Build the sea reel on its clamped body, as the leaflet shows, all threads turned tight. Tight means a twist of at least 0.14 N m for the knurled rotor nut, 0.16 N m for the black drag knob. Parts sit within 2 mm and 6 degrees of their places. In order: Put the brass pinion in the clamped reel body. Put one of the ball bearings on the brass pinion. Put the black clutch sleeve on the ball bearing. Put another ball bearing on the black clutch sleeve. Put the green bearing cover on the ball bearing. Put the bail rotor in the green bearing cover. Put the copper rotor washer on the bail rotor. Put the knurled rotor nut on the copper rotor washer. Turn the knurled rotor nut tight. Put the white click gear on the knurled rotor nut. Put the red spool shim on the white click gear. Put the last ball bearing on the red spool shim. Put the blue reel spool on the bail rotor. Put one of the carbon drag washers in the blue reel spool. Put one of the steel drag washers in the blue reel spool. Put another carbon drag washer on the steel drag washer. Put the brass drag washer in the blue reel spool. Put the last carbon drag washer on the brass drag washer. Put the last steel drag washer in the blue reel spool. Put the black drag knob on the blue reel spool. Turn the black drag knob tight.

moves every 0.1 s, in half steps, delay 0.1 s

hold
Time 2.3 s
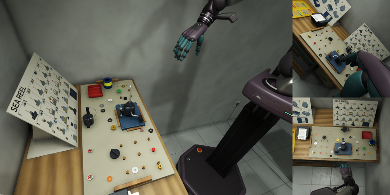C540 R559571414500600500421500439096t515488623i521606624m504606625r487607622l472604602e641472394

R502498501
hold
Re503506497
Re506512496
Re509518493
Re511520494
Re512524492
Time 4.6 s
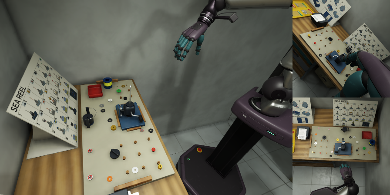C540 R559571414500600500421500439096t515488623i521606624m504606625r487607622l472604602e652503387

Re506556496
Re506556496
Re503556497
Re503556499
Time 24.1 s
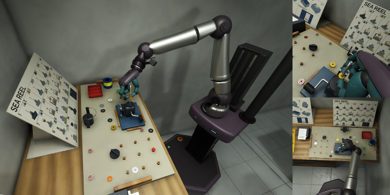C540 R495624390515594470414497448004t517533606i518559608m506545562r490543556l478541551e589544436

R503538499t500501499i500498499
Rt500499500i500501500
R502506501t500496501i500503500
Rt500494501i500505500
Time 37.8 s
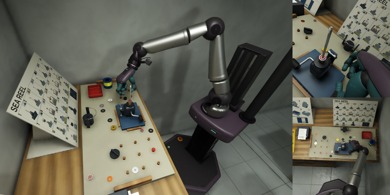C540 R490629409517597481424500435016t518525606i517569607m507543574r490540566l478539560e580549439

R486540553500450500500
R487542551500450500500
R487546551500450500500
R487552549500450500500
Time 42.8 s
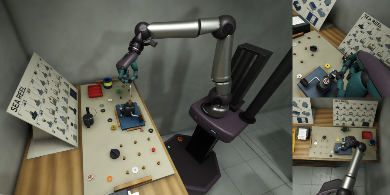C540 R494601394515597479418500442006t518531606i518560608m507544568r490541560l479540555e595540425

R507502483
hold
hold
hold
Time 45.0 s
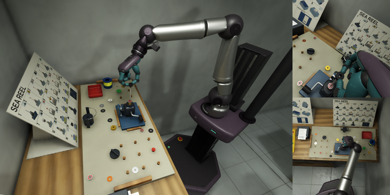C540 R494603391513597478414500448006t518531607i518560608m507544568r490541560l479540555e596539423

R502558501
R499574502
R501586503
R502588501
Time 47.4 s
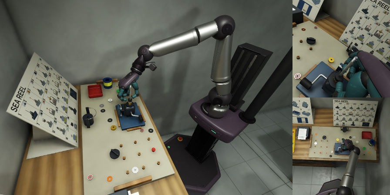C540 R494624392513597478414500448015t517526606i517568608m507543574r490541566l479539560e590542427

R503380497i500499500
R498368484500506500500
R490378464500510500500
R477420431500520500500
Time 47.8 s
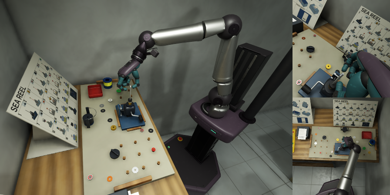C540 R494604390513597478413500450014t517526606i517567608m507543574r490541566l479539560e596539422

R466468401500528500500e484502481
R458514381500536500500e469506480
R455540373500538500500
R455556373499538502500
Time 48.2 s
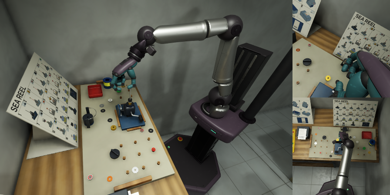C540 R488602374510597476406501465014t517526606i517567608m507543574r490541566l479539560e592540419

R457564374499536502500
R458572376499536502500
R458576376499536502500
R459578379499536502500
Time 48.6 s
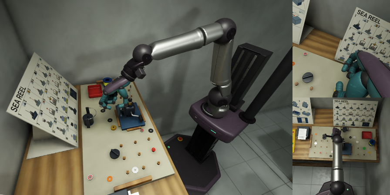C540 R480613355505597475401501484014t517526606i517567608m507543574r490541566l479539560e583543411

R459580379499536502500
R460582382499534502500
R460584382501534503500
R459586383501534503500
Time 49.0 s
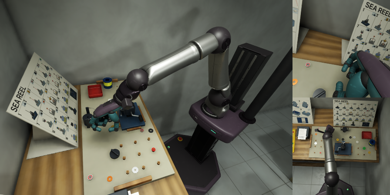C540 R474625336501597474400501502014t517526606i517567608m507543574r490541566l479539560e574549395

R461588384501534503500
R464592389499532502500
R467596397499530502500
R472590418499524502500
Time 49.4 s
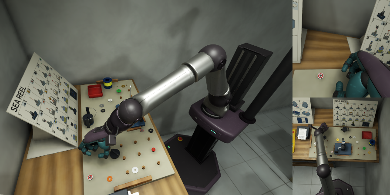C540 R468637321496597475402501518014t517526606i517567608m507543574r490541566l479539560e569557381

R480580441499518502500
R490554466
R495530485499506502500
hold
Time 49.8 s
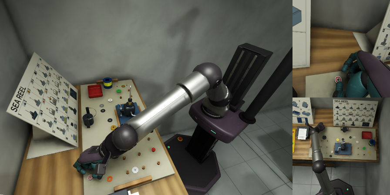C540 R465649311493597475404500527014t517526606i517567608m507543574r490541566l479539560e564569367

hold
R502500501
hold
hold
R505506504
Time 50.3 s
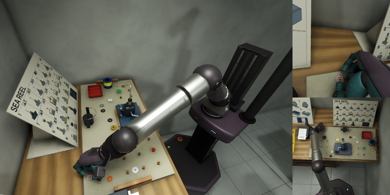C540 R465650311493597475404500528014t517526606i517567608m507543574r490541566l479539560e564570366

R507514505
R507518505
R505516504t501504500i501495500
R503512503
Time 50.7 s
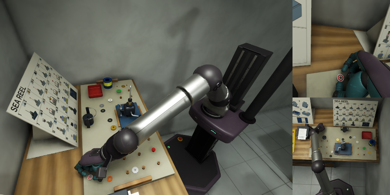C540 R465652311493597475404500528013t517527606i517566608m507543574r490541566l479539560e564570366

Rt500504500i500495500
Ri500495500
Rt500502500i501495500
Rt500502500i500497500
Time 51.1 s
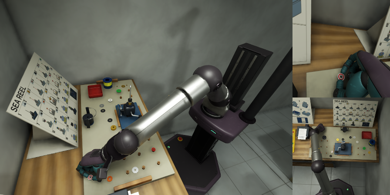C540 R466653311493597475404500528006t517531607i518560608m507543574r490541566l479539560e564570366

Rt500500499i500499499m500500499r500500499
Rt500501498i500498498m500500497r500500497l500500498
Rt501503498i501496498
Rm500500497r500500497l501500497
Rt500502500m500500497r500500497
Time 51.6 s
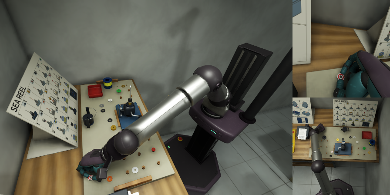C540 R466653311493597475404500528005t518532606i518560608m507543571r490540563l479539557e564570366

Rm500500497l501500498
Rm500500497r500501498l500501498
R499498502
R499494502
R503480508
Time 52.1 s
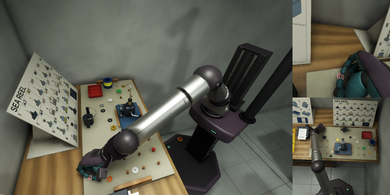C540 R466653311493597475404500528005t518532606i518560608m507544568r490541560l479540555e564570366

R506458517500498500500
R515434538500494500500
R524418565500492500500
R531408585500488500500
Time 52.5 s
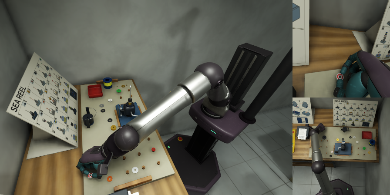C540 R467647314493597475404500526005t518532607i518560608m507544568r490541560l479540555e567564370

R537406602500486500500
R541408610500484500500e547422604
R543412615500484500500e550428608
R543414615500482500500
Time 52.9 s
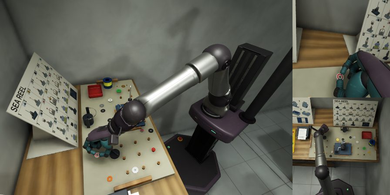C540 R471635327494597474402500521005t518532607i518560608m507544568r490541560l479540555e573554381

R544416618500482500500
R544418618501482498500
R545420621503482499500
R545422621501482498500
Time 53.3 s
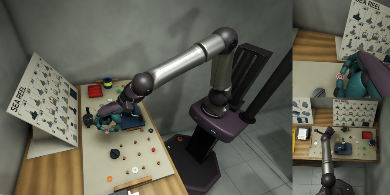C540 R478622345497596474401500511005t518532607i518560608m507544568r490541560l479540555e582545397

R547424621500482500500
R547426623500482500500
R547428623500482500500
R548432626500482500500
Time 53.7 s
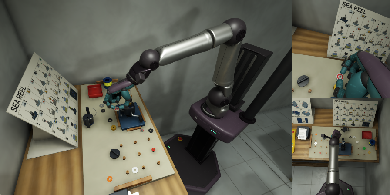C540 R485609366500597474400500501005t518532607i518560608m507544568r490541560l479540555e596539411

R548438626500482500500
R545454616500482500500
R538480596500484500500
R527498568
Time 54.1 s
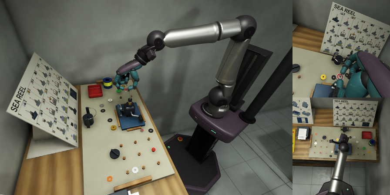C540 R492600384502597474400500492005t518532607i518560608m507544568r490541560l479540555e606537413

R515506540
hold
hold
hold
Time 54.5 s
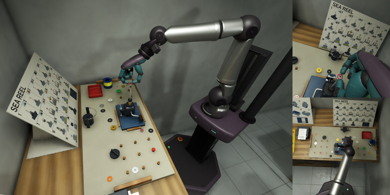C540 R495601391503596474401500488005t518532607i518560608m507544568r490541560l479540555e607537413

hold
R501500503
R500500504
R500502504
R501506503
R499508502
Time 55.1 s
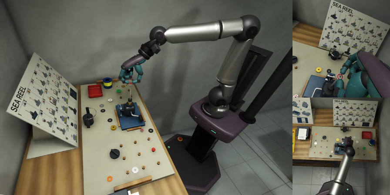C540 R495601391503597474401500488005t518532607i518560608m507544568r490541560l479540555e607537414

R500510500
hold
R502504501
hold
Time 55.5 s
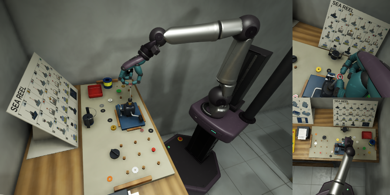C540 R495602391503597474401500488005t518532607i518560608m507544568r490541560l479540555e607537414

hold
hold
R502514501
R502530501
R502552501
